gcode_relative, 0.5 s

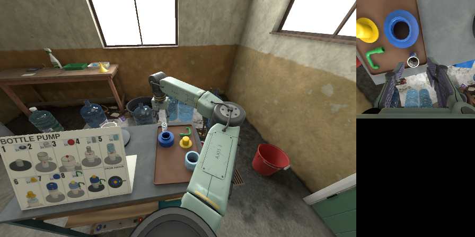R 800 34 109, 0 0 -100, 25 97 0, 54. Base. Camera 240 -9 584, 76 -7 -65, -10 -100 0

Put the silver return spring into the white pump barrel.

G91 G1 X1.0 Y-6.8 Z-9.4
